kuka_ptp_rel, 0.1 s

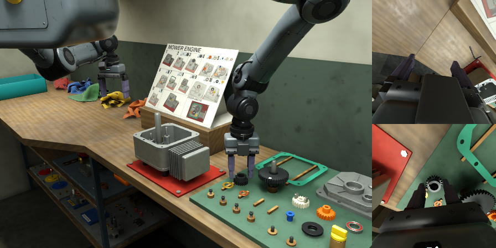R joints 72 55 -124 101 -43 -18 -68, 345 -340 46, 0 0 -100, 32 -95 0, 45. L joints 40 -7 24 60 -75 -111 59, 590 229 193, 0 0 -100, 0 -100 0, 94. Torso joints 657. Base. Camera -512 -499 521, 88 34 -34, 34 -94 -4

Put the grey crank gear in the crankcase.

R: GRIP(25.0)
